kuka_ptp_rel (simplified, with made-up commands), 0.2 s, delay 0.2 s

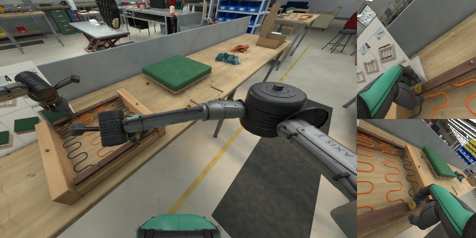R joints 92 0 -94 101 44 -94 99, 419 152 82, 3 -1 -100, 100 2 3, 34, tips 15 23 124, 24 71 125, 6 71 125, -10 40 66, -21 39 59. L joints 112 75 -114 95 53 -69 82, 546 502 83, 1 2 -100, -62 -79 -2, 34, tips 15 -23 125, 23 -71 126, 6 -72 125, -10 -40 66, -22 -39 60. Torso joints 217. Base. Head 0 38. Camera 153 0 466, 68 0 -73, 0 -100 0

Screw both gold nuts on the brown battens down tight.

R: GRIP(33.6)
L: PTP_REL {A1 1.05, A2 -4.32, A3 -2.37, A4 -4.57, A5 3.71, A6 -4.37, A7 7.00}
L: GRIP(33.9)
